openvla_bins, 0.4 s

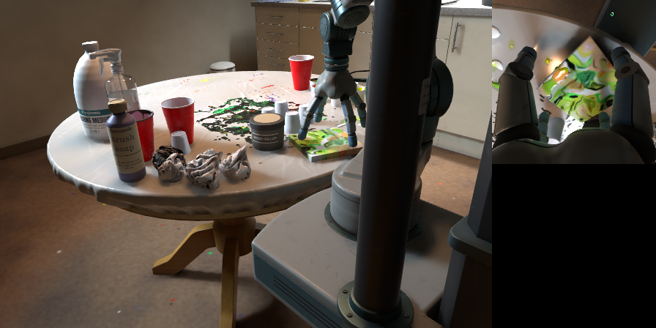R 236 -96 1053, 7 89 45, -95 20 -24, 160, tips 0 -93 158, 93 0 158, 0 93 158, -93 0 158. Camera 446, -7 -89 -45

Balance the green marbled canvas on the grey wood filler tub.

113 151 130 127 132 129 255 128 128 128 128 128 128 128 128 128 128 128 128
